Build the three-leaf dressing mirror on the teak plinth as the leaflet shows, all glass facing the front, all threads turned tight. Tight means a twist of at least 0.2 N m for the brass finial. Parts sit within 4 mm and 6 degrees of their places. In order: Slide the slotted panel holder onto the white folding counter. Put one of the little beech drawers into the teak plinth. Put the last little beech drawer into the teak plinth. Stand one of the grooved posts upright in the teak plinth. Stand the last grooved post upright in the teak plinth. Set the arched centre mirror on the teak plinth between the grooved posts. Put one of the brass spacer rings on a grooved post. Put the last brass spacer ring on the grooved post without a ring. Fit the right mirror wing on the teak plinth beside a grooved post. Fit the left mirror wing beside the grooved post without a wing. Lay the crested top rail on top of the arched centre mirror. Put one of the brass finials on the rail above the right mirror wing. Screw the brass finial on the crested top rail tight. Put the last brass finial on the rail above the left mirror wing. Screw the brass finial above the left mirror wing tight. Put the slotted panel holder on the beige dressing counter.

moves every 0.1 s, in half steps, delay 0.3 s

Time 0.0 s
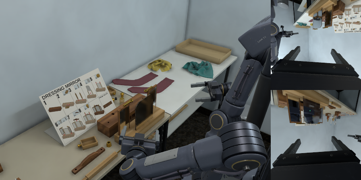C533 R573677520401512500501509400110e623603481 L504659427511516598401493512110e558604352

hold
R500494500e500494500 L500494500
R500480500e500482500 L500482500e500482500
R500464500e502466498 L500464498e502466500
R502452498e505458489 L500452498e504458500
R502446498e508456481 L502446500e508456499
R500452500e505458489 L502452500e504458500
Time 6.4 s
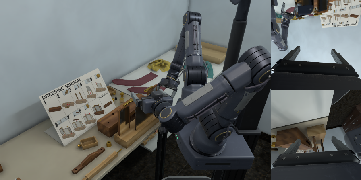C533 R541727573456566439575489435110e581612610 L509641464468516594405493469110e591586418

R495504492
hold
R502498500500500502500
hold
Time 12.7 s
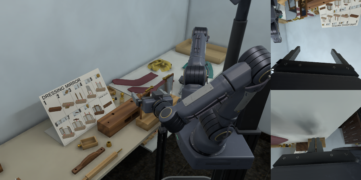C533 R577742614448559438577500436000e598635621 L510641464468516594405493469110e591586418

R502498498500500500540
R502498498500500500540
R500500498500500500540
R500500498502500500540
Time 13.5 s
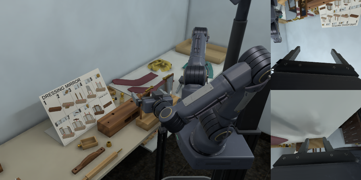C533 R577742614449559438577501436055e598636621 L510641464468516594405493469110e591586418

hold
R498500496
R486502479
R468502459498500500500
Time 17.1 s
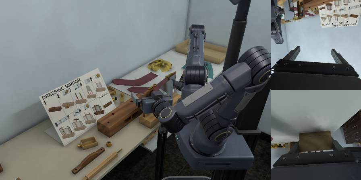C533 R564743598449559437577500437090e593632621 L509641463468516594405493469110e591586418

R545498550
R545498550
R543498548
R538500543
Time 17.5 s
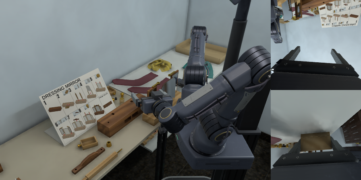C533 R571743607448558437577500437090e596634621 L509641463468516594405493469110e591586418

R531502535
R525504530500502500500
R522506526
R518506520
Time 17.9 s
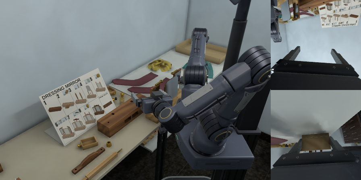C533 R578743615448557437577500437090e599638622 L509641463468516594405493469110e591586418

hold
hold
hold
R507502505502500498500
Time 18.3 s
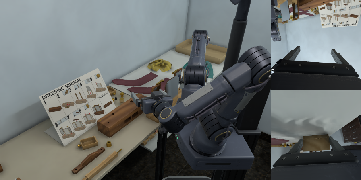C533 R580744617447556436577500436090e600641623 L509641463468516594405493469110e590586418

R502500500500500500518
hold
R502500498
hold
hold
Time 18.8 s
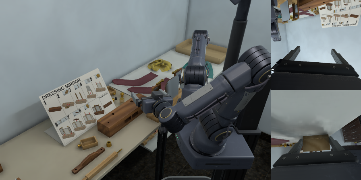C533 R580744617447555436577500436090e600641623 L509641464468516594405493469110e590586418

hold
R496498496
R486500483
R475500470502500498500
R473500466
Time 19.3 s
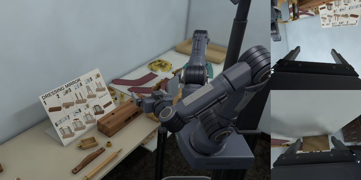C533 R580744617447556436577500436108e600641623 L510641464468516594405493469110e591586418

R477500470502500500500
R488500481502500500500
hold
R500498498
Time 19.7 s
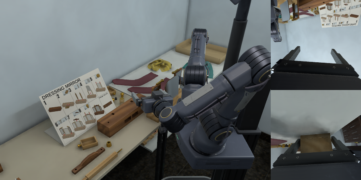C533 R576744612448557436577500436108e598638622 L509641464468516594405493469110e591586418

R500498498500500500460
R500500498500500500460
R500500500500500500460
hold
R500498498500500500460
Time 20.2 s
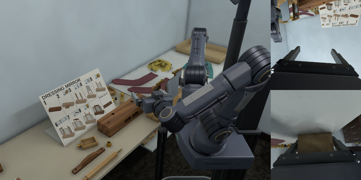C533 R574744610448557437577500436108e597637622 L510641464468516594405493469110e591586418

R502498498500500500490
R502498498500500500490
R502498498500500500490
hold
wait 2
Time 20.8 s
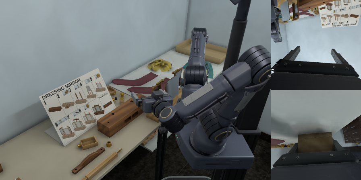C533 R574744610448557437577500436090e597637622 L509641464468516594405493469110e591586418

hold
R502494498502500500500
R504490500504500498500
R507486505
R511486513
R516490521
R520492522
R520492522500500500500
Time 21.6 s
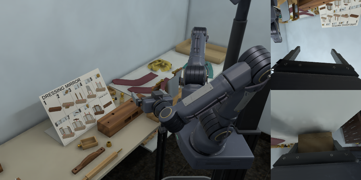C533 R574743610448558437577500436090e597636621 L509641464468516594405493469110e591586418

R522492524
R522492524
R520492524
R520494522498500502500
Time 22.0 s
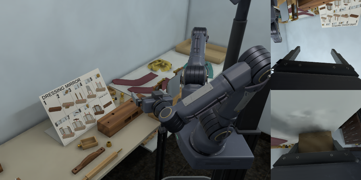C533 R577743614449560438577500436090e597636621 L509641464468516594405493469110e591586418

R520496522498500502500
R516502519496500502500
R511506513
hold
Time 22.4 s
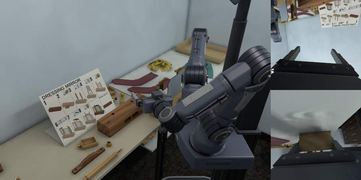C533 R580743617449559438577500437090e598637622 L509641463468516594405493469110e591586418

R509508509500500500500
hold
hold
R502500502
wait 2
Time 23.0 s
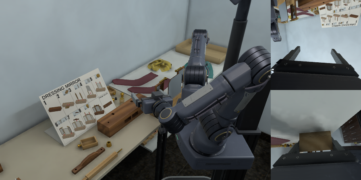C533 R581743618448557436577500437090e599640622 L509641463468516594405493469110e590586418

R502500502
R500498498
hold
hold
